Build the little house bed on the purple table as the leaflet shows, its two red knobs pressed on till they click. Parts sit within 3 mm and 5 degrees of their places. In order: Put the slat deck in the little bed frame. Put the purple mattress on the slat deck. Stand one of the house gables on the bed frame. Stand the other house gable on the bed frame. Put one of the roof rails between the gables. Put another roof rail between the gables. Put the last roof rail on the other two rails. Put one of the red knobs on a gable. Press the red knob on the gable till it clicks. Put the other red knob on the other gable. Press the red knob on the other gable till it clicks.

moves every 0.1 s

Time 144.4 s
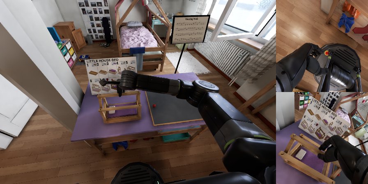C547 R474613354481598500478496598015t515534625i521561628m504568625r488559621l472571609e567576320 L435732239576564504562429466060t515491624i521416626m504416625r488415622l472413609e425620184 E492546

Rt497484499i500508500m500504500r501508499l500504500
Ri499507500r501507499
Rt498483498i499507500r502507498
Rt499489499i500507500r500511501
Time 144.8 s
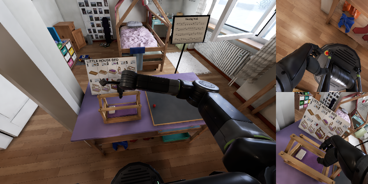C547 R474613354481598500478496598036t512519624i520568628m504572625r490566619l472575609e567576320 L435732239576564504562429466060t515491624i521416626m504416625r488415622l472413609e425620184 E492546

Rt500499500i501507499r498509502
Rt500503501i501507499r498506502
Rt500505501i500503499
Ri500499498
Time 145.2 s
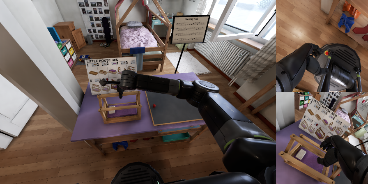C547 R474613354481598500478496598038t512520624i521575627m504572625r488574621l472575609e567576320 L435732239576564504562429466060t515491624i521416626m504416625r488415622l472413609e425620184 E492546

hold
Rt500501500
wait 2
R501491500
R504481501500499499500
R515474504502497495500
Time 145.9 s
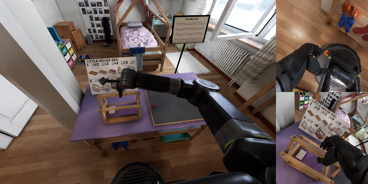C547 R474609354481598500478496597036t512521624i521572625m504572625r488574621l472575609e567574320 L435732239576564504562429466060t515491624i521416626m504416625r488415622l472413609e425620184 E492546

R529476506505495490500
R541484508507494487500e526479500
R547494509508493485500e531482497
R550499510508492483500
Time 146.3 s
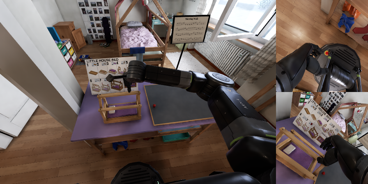C547 R489602357498600508469491595036t512521624i521572625m504572625r488574621l472575609e577566320 L435732239576564504562429466060t515491624i521416626m504416625r488415622l472413609e425620184 E492546

R550500509508492483500
R550500509508492483500
R550501509508492484500
R550503510508492483500e533490486
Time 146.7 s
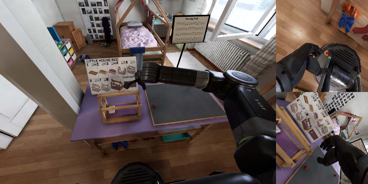C547 R510602361519596521456489589036t512521624i521572625m504572625r488574621l472575609e590563316 L435731239576565504562429466060t515491624i521416626m504416625r488415622l472413609e425620184 E492546

R549507510508493483500e531492485
R544520509507493485500e528500484
R539535507506494487500e523510484
R527548505504496491500e514517488
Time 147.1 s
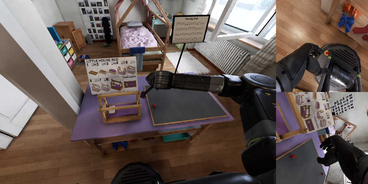C547 R529610365536587533446491584036t512521624i521572625m504572625r488574621l472575609e601562310 L435731239576565504562429466060t515491624i521416626m504416625r488415622l472413609e425620184 E492546

R515554503503498495500
R507557502502499498500
R504557502501499499500
R502553501
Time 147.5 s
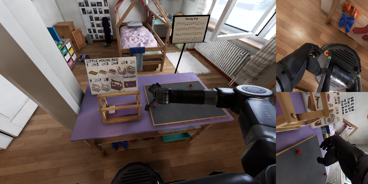C547 R534632366540584536443491582036t512521624i521572625m504572625r488574621l472575609e602573307 L435732239576565504562429466060t515491624i521416626m504416625r488415622l472413609e425620184 E492546

R501548501500499499500e492521498
R501536501e493515499
R501525501e495510499
R500513500
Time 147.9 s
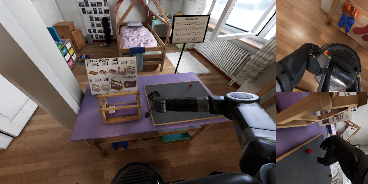C547 R534648366540584537443492582036t512521624i521572625m504572625r488574621l472575609e599580306 L435732239576565504562429466060t515491624i521416626m504416625r488415622l472413609e425620184 E492546

hold
hold
R500500501
hold
R500504502
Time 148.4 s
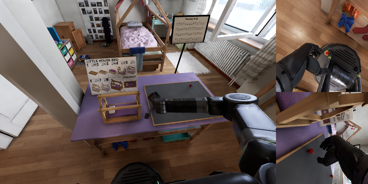C547 R534649366540584537443492581036t512521624i521572625m504572625r488574621l472575609e599580306 L435732239576565504562429466060t515491624i521416626m504416625r488415622l472413609e425620184 E492546

R499511503500501500500
R499518503
R499522502
R500521501
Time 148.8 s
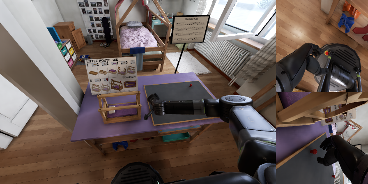C547 R534655366541584537443492582036t512521624i521572625m504572625r488574621l472575609e597584306 L435732239576565504562429466060t515491624i521416626m504416625r488415622l472413609e425620184 E492546

R500517500
R500511500
hold
R500501501
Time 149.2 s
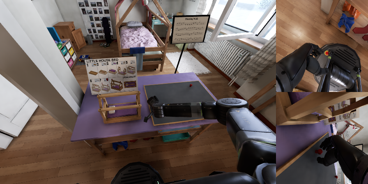C547 R534660366540584537443492582036t512521624i521572625m504572625r488574621l472575609e596587305 L435732239576565504562429466060t515491624i521416626m504416625r488415622l472413609e425620184 E492546

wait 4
R500500501
R499500501
hold
hold
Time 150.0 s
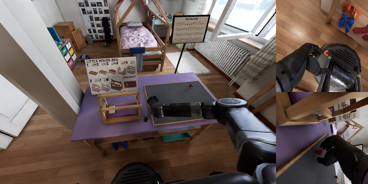C547 R533660366540584537443491582036t512521624i521572625m504572625r488574621l472575609e595587305 L435732239576565504562429466060t515491624i521416626m504416625r488415622l472413609e425620184 E492546

hold
Rt501512500i501493501
hold
Ri500493501
Ri499493500
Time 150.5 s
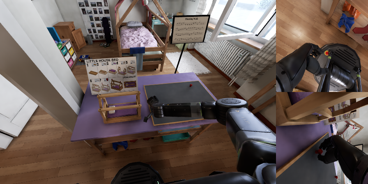C547 R533660366540584537443491582022t513532625i522566626m504572625r488574621l472575609e595587305 L435732239576565504562429466060t515491624i521416626m504416625r488415622l472413609e425620184 E492546

Ri499492500
Rt501502499i499492499
Rt501503499i500491499
Rt502506498i500489498
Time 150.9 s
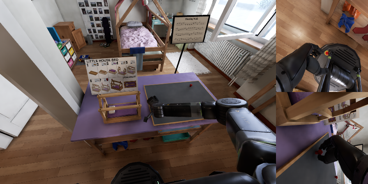C547 R533660366540584537443491582022t513530625i521562627m504572625r488574621l472575609e595587305 L435732239576565504562429466060t515491624i521416626m504416625r488415622l472413609e425620184 E492546

Rt503509497
Rt503511496
Rt504514495
hold
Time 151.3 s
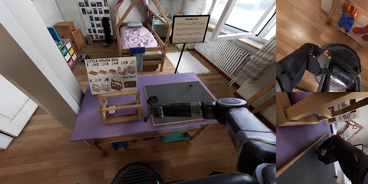C547 R533660366540584537443491582020t514532623i522562628m504572625r488574621l472575609e595587305 L435732239576565504562429466060t515491624i521416626m504416625r488415622l472413609e425620184 E492546

hold
R501492501e502493503
R500481501
R498465501
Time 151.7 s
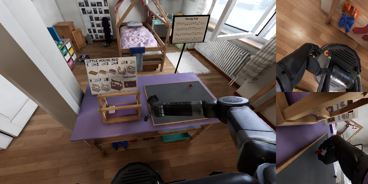C547 R534657366540584537443491582019t514533623i523563628m504572625r488574621l472575609e596584306 L435731239576565504562429466060t515491624i521416626m504416625r488415622l472413609e425620184 E492546

R495455500500499500500
R492447499500498500500e508474505
R489445499500497500500e505472507
R487445499499497500500e503473507
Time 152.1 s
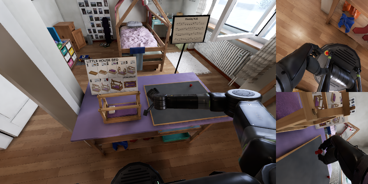C547 R531637366539584538441491580019t514533623i523563628m504572625r488574621l472575609e599575308 L435732239576565504562429466060t515491624i521416626m504416625r488415622l472413609e425620184 E492546

R486445498499496500500e501474507
R484444498500496500500e498474508
R483446497500496500500e494474509
R476448496500494500500
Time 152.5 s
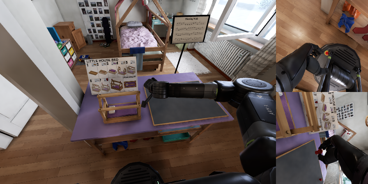C547 R524615365537584540437491577019t514533623i523563628m504572625r488574621l472575609e599565311 L435732239576565504562429466060t515491624i521416626m504416625r488415622l472413609e425620184 E492546

R470451495499492500500
R463458494500490500500
R457465493500489500500
R452476491500487500500e468486515
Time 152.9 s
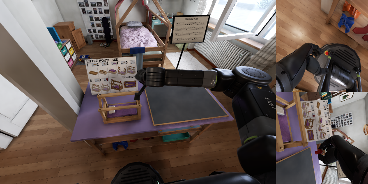C547 R510598362531584544427491568019t514533623i523563628m504572625r488574621l472575609e591557316 L435732239576565504562429466060t515491624i521416626m504416625r488415622l472413609e425620184 E492546

R449483491500486500500e466489514
R447491490500486500500e463494513
R445495490500486500500e464498511
R446500490500485500500e464500509
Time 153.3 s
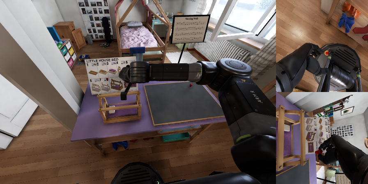C547 R488593358523584550416492553019t514533623i523563628m504572625r488574621l472575609e577554321 L435732239576565504562429466060t515491624i521416626m504416625r488415622l472413609e425620184 E492546

R445500490500485501500e462501507
R445501490500485501500e462501506
R445499490500485501500
R447500490500485500500
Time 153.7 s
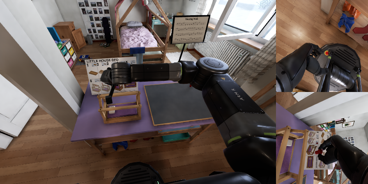C547 R466593354512584553406492534019t514533623i523563628m504572625r488574621l472575609e561554324 L435732239576564504562429466060t515491624i521416626m504416625r488415622l472413609e426620184 E492546

R447499490500485500500
R452504491500487501500
R460509493500489501500
R476514496500493501500e482506498
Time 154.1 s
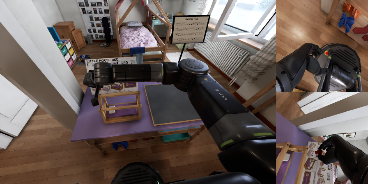C547 R446595350502584554402492517019t514533623i523563628m504572625r488574621l472575609e547556323 L436732239576564504562429466060t515491624i521416626m504416625r488415622l472413609e426620184 E492546

R490516498
R499511500500499501500
hold
hold
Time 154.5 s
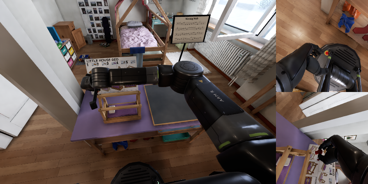C547 R442599349500584554401491514019t514533623i523563628m504572625r488574621l472575609e545557323 L436731239576565504562429466060t515491624i521416626m504416625r488415622l472413609e426619184 E492546

R501500501
hold
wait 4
R502499501
hold
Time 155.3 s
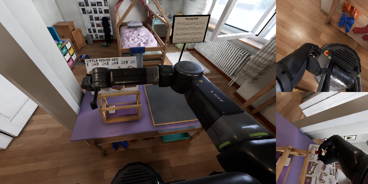C547 R443599349500584554401491514019t514533623i523563628m504572625r488574621l472575609e545557323 L436731239576564504562429466060t515491624i521416626m504416625r488415622l472413609e426619184 E492546

hold
hold
R502500501499500501500
R502501501498500503500
R503501501498500504500
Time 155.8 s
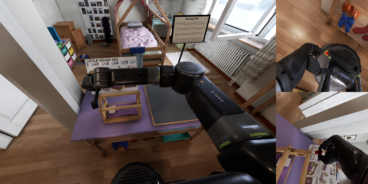C547 R443599349498585553402489514019t514533623i523563628m504572625r488574621l472575609e546558323 L436731239576564504562429466060t515491624i521416626m504416625r488415622l472413609e426619184 E492546

R503502502498500505500
R503501502497500505500
R503501502497500505500
R502501502497500505500
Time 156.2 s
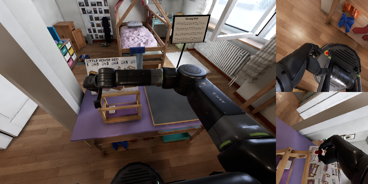C547 R444600349492586550403483514019t514533623i523563628m504572625r488574621l472575609e549561323 L436731239576564504562429466060t515491624i521416626m504416625r488415622l472413609e426619184 E492546

R503502502497500505500
R503502502498500505500
R503501502498500505500
R502502502497500504500
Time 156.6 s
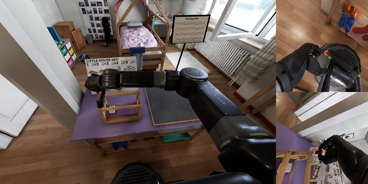C547 R444601350487587547404477515019t514533623i523563628m504572625r488574621l472575609e552564323 L435731239576564504562429466060t515491624i521416626m504416625r488415622l472413609e426619184 E492546

R502502501497500504500
R502503501
R502504501
R501503501500500501500
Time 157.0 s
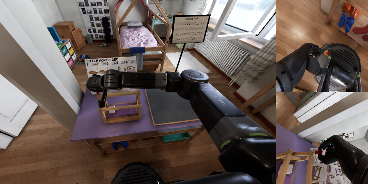C547 R444602350484588545405475516019t514533623i523563628m504572625r488574621l472575609e554566323 L435731239576564504562429466060t515491624i521416626m504416625r488415622l472413609e426619184 E492546

hold
hold
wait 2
R501501501
R500503501499500501500
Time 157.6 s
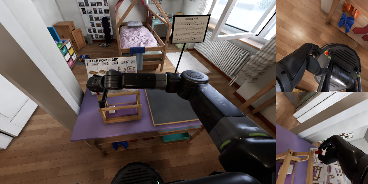C547 R444603350483588545405474516019t514533623i523563628m504572625r488574621l472575609e554567323 L435731239576564504562429466060t515491624i521416626m504416625r488415622l472413609e426619184 E492546

R500505501
R500505500
R501505500
R501505500
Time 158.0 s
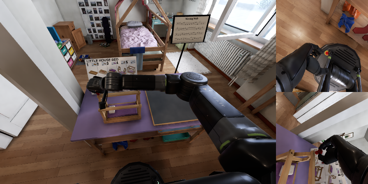C547 R444605350483588545405473516019t514533623i523563628m504572625r488574621l472575609e554568322 L435731239576564504562429466060t515491624i521416626m504416625r488415622l472413609e426619184 E492546

R501503501
hold
hold
hold
R501502500
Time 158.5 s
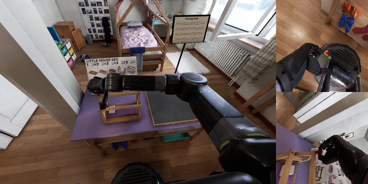C547 R444606350483588545405473516019t514533623i523563628m504572625r488574621l472575609e554569322 L435731239576564504562429466060t515491624i521416626m504416625r488415622l472413609e426619184 E492546

R501505501
hold
R501501501
Rt501499502
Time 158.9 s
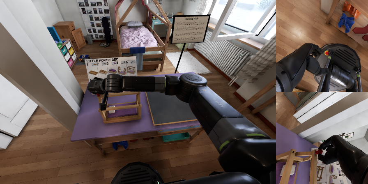C547 R444607350483588545405473516019t514533623i523563628m504572625r488574621l472575609e554570322 L435731239576564504562429466060t515491624i521416626m504416625r488415622l472413609e426619184 E492546

Rt501499503
Rt502501503
Rt500491501i500509501
Rt500488497i499507500
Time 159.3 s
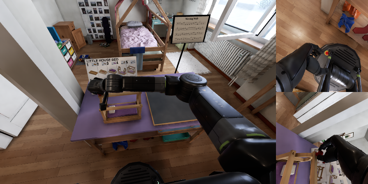C547 R444607350483588545405473516023t514527627i522559627m504572625r488574621l472575609e554570322 L435731239576564504562429466060t515491624i521416626m504416625r488415622l472413609e426619184 E492546

Rt500495495
Rt500495497i500507500
Rt500501499i500507499
Rt500500501i500507499
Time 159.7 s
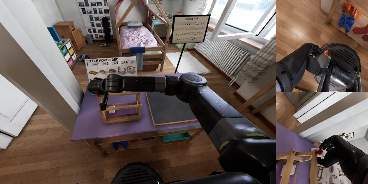C547 R444607350483588545405473516037t514519623i521570627m504572625r488574621l472575609e554570322 L435731239576564504562429466060t515491624i521416626m504416625r488415622l472413609e426619184 E492546

Rt500502501i500503499
Ri500501499
hold
hold
R501491500
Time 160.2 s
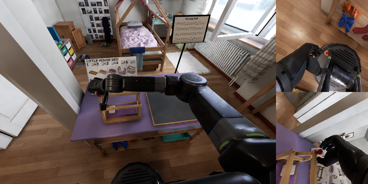C547 R444607350483588545405473516036t514521624i521572625m504572625r488574621l472575609e554570322 L435731239576564504562429466060t515491624i521416626m504416625r488415622l472413609e426619184 E492546

R501484501498500499500
R500484501493500497500
R500490502488500496500
R499493502486500495500e489479502
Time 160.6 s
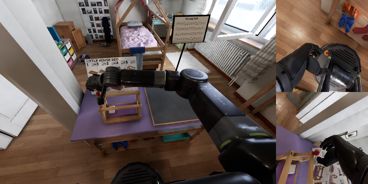C547 R444602350486592537404478518036t514521624i521572625m504572625r488574621l472575609e552564323 L435731239576564504562429466060t515491624i521416626m504416625r488415622l472413609e426619184 E492546

R500494502485500494500e488482501
R500494502485500494500
R500495501485500495500
R500495501485500495500
